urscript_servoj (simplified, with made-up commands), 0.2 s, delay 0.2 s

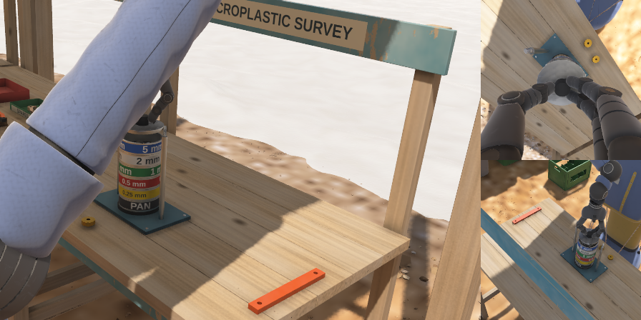R joints 137 5 -112 97 -68 45 51, 666 143 255, 0 0 -100, -65 76 0, 19, tips 0 -21 176, 15 19 178, -15 21 178. Torso joints 467. Base. Camera -196 -837 652, 74 58 -36, 64 -76 9
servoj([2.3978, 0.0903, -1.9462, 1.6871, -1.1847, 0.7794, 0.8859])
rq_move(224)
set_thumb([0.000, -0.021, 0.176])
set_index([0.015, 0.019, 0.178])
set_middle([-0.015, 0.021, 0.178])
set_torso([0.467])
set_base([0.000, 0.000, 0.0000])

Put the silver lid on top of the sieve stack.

servoj([2.3842, 0.0936, -1.9402, 1.6992, -1.1785, 0.7647, 0.9000])
rq_move(248)
set_thumb([0.000, -0.011, 0.172])
set_index([0.015, 0.012, 0.175])
set_middle([-0.015, 0.011, 0.175])
set_base([0.000, 0.000, 0.0001])
